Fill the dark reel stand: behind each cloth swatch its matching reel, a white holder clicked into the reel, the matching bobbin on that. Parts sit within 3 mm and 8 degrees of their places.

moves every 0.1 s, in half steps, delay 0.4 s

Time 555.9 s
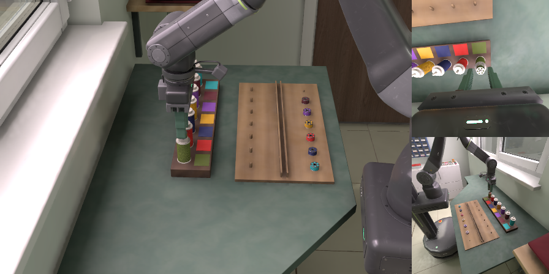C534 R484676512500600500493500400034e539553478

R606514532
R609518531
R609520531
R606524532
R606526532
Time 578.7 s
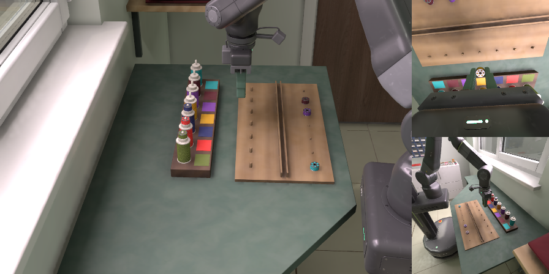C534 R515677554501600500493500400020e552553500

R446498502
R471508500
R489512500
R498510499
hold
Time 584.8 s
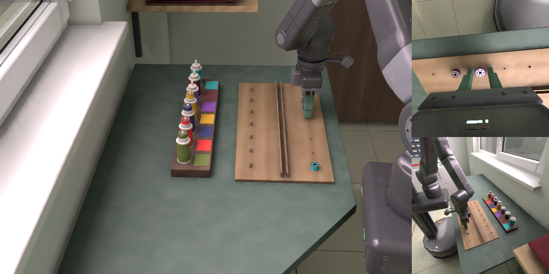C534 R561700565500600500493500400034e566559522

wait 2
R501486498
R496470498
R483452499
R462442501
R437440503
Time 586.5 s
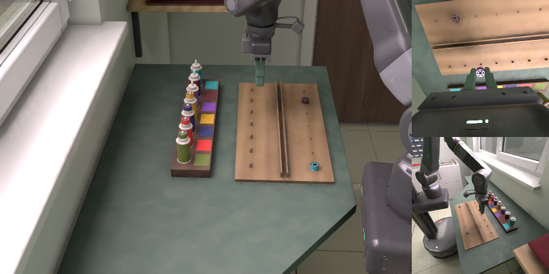C534 R527677567500600500493500400020e558554508

R406490504
R424500503
R446508502
R471516500
R491516500
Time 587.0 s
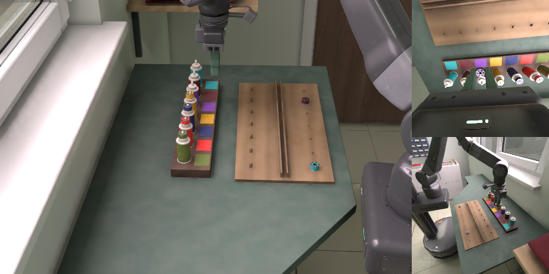C534 R499671569501600500493500400020e546561507

R501510498
hold
hold
hold
R503506499
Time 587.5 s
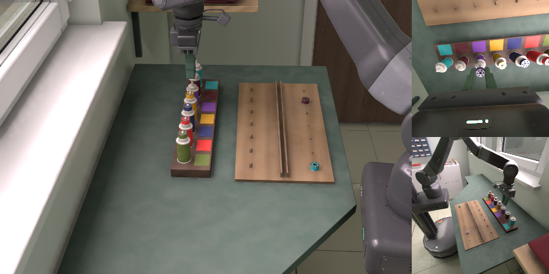C534 R487674570500600500493500400020e538568508

R503514499
R503520499
R502520496
R502518496
R501514498
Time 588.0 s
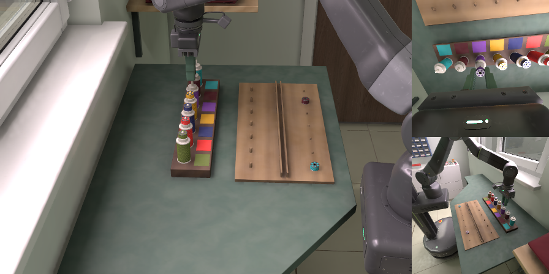C534 R487675570500600500493500400020e538568509

R501508498
hold
hold
R501498498500500500514
hold
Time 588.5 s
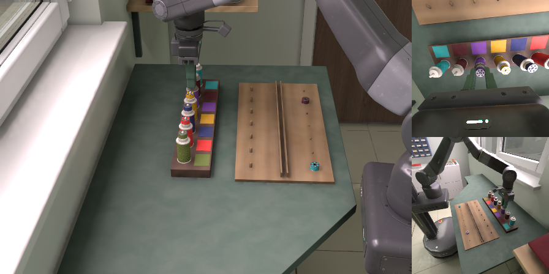C534 R487680570500600500493500400020e536571510

hold
hold
hold
hold
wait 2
R501484498
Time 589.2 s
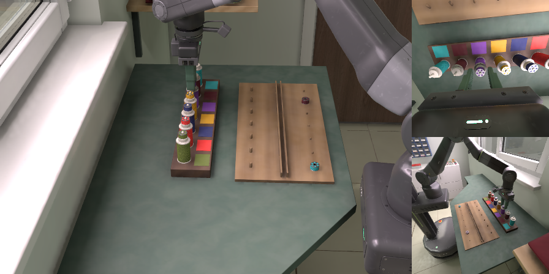C534 R487680570500600500493500400034e536571510

R505470498
R518462499
R536466503
R562476508
R588490509
R601502510
R605510510
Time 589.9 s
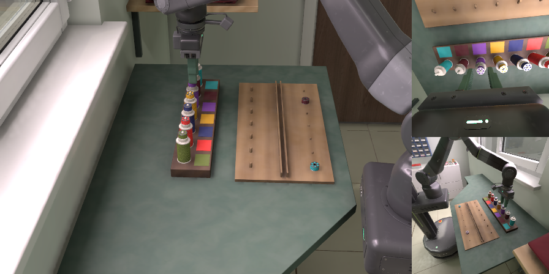C534 R489675570500600500493500400034e538568509

R607518511
R606520513
R604524512
R603526511
R603530511
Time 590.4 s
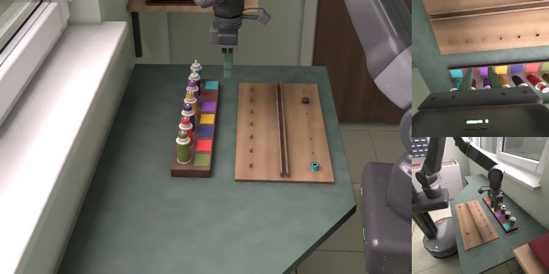C534 R513674573500600500493500400034e550560510

R603532511
R601534510
R594536509
R579534509
R561532505
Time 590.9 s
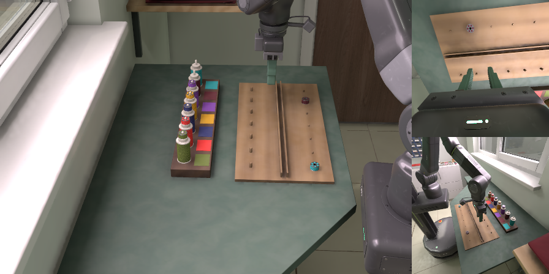C534 R541682577500600500493500400034e562557515

R534526502
R513522499
R501512498
hold
hold
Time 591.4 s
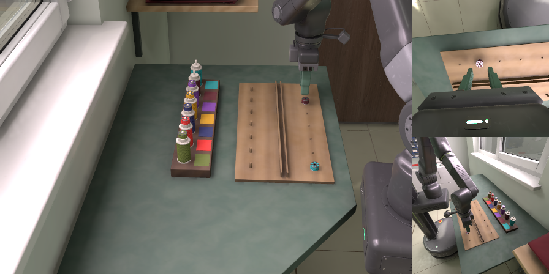C534 R562692579500600500493500400034e570559523

hold
R500508500
R500518500
R501526498
R501526498
R501518498
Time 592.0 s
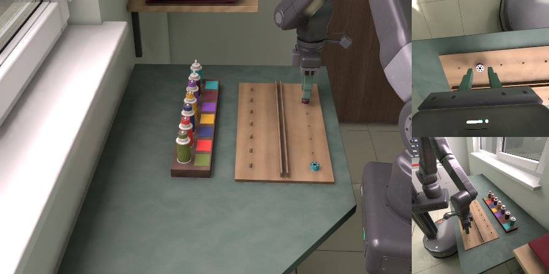C534 R562694579500600500493500400034e570560525

R500508500
hold
hold
R501498498500500500483
hold
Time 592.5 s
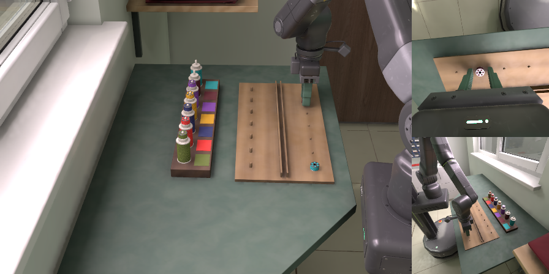C534 R562700579500600500493500400034e568564528

R501500498
hold
hold
hold
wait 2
R501484498
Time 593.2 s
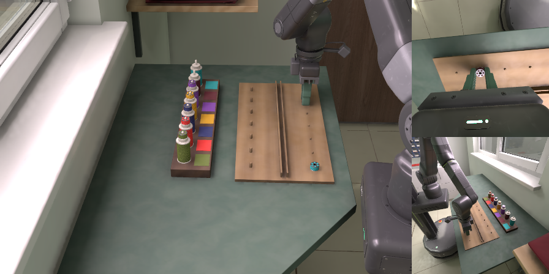C534 R562700580500600500493500400020e568564528

R498470499
R483454499
R463444499
R438442501
R419446505
R405454506
R402460504
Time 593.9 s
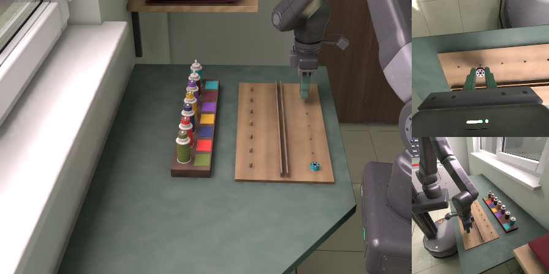C534 R560693580500600500493500400020e569561525

R402464504
R401466506
R399470505
R397474504
R397476504
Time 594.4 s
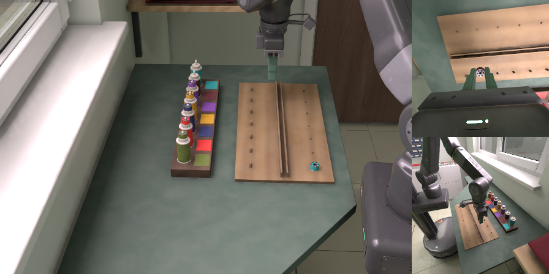C534 R536681581501600500493500400020e562559518

R399480505
R401482506
R408486505
R425494501
R445502501
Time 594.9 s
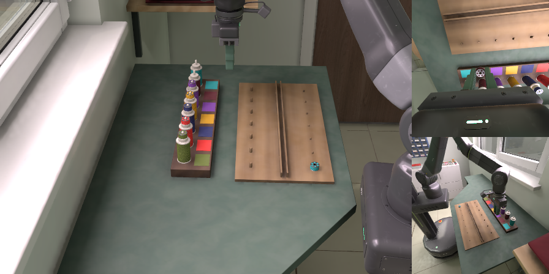C534 R509674583501600500493500400020e550564516

R471508502
R489514500
hold
hold
hold
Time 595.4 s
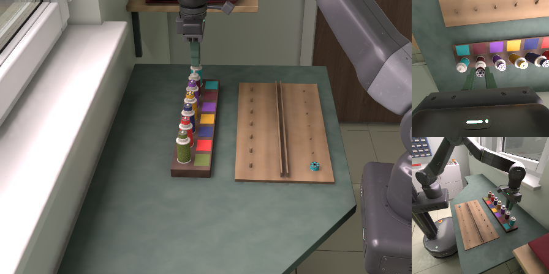C534 R488672584501600500493500400020e539574516

hold
R501506498
R502514496
R502520496
R501520498
R501518498
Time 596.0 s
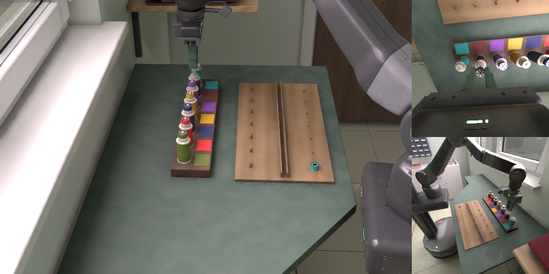C534 R488674585500600500493500400020e537575517

R503514499
hold
hold
hold
R501498498500500500514
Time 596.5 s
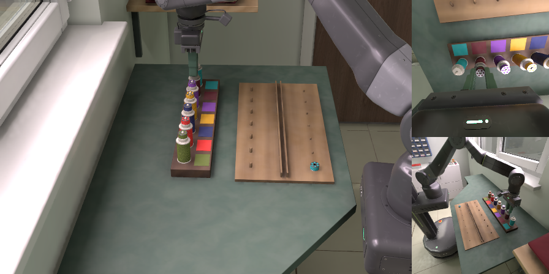C534 R488680584500600500493500400020e536578518

hold
hold
hold
hold
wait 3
R502484496
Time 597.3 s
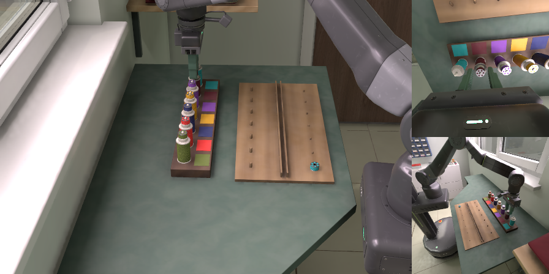C534 R488680585500600500493500400034e536578518

R502468495
R513454486
R526452472
R547460449
R562474429
R572490418
R575502415
